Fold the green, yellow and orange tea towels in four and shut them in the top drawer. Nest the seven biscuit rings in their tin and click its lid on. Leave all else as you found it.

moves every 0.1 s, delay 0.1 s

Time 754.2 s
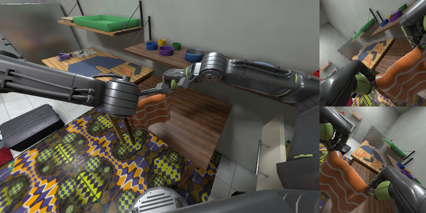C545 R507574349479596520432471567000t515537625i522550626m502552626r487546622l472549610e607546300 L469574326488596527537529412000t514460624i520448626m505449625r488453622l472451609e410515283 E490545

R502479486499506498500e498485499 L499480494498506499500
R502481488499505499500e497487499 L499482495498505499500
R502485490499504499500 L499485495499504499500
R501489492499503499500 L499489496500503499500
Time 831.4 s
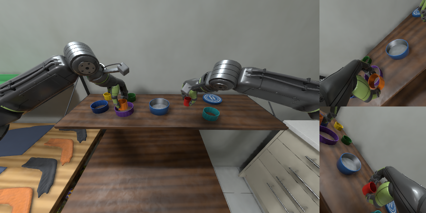C535 R532565356504596529464475590029t515523624i524567626m506566625r490543556l478542551e608537286 L457564349500600500485500401039t515481624i524427626m505428626r490457556l478458551e392547289 E500535

R473503514500495500500
R473504514500495500500e477499517
R472505513500495500500e477499516
R472505513500495500500e476501516
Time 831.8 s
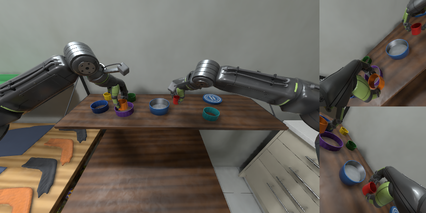C535 R518568364502596528456476587029t515523624i524567626m506566625r490543556l478542551e598537294 L457564349500600500485500401039t515481624i524427626m505428626r490457556l478458551e392547289 E500535

R472506513500495500500e474503516
R473506513500496500500
R475505511501496500500
R478504510501496500500
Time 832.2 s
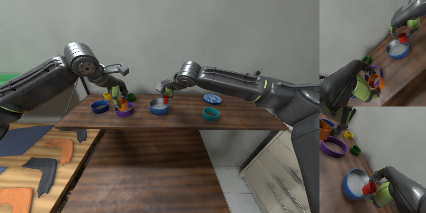C535 R506571370501596527450477583029t515523624i524567626m506566625r490543556l478542551e588537300 L457564349500600500485500401039t515481624i524427626m505428626r490457556l478458551e392547289 E500535

R482503508500497500500
R487501505500498500500
R494500502
Lt500492499i499505499m501504499
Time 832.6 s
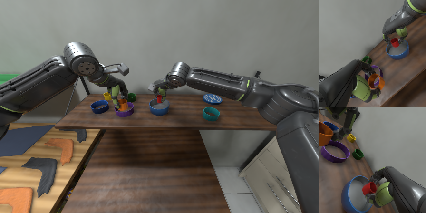C535 R499572373500596528447477581029t515523624i524567626m506566625r490543556l478542551e581539304 L457564349500600500485500401039t515481624i524427626m505428626r490457556l478458551e392547289 E500535

hold
hold
R501499499
hold
R500501499
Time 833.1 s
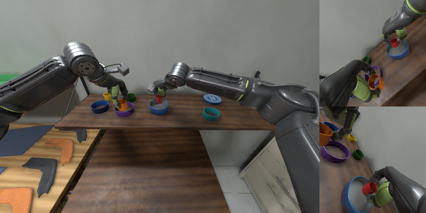C535 R499572373500596528447476581029t515523624i524567626m506566625r490543556l478542551e580539304 L457564349500600500485500401039t515481624i523427626m506428626r490457556l478458551e392547289 E500535

R501503500
R501505500
R501505500
R501504499
